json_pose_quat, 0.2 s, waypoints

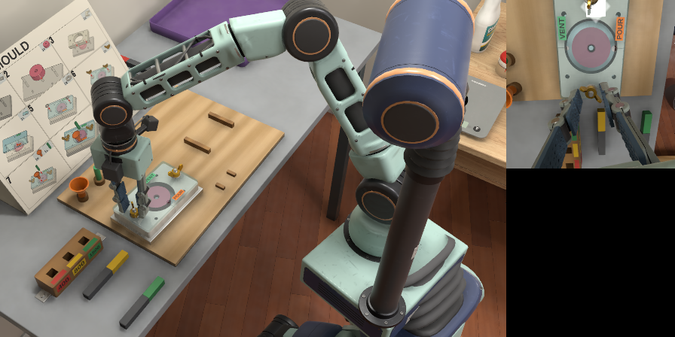R 402 343 86, 0 0 -100, -90 -43 0, 31. Base. Camera -338 754 1124, 46 -47 -75, -71 -71 1
{"arm": {"position": [0.402, 0.343, 0.086], "rotation": [0.001, 0.847, -0.532, -0.002], "gripper": 0.031}, "base": [0.000, 0.000, 0.000]}

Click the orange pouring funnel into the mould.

{"arm": {"position": [0.408, 0.346, 0.108], "rotation": [0.001, 0.848, -0.531, -0.002], "gripper": 0.038}, "base": [0.000, 0.000, -0.001]}
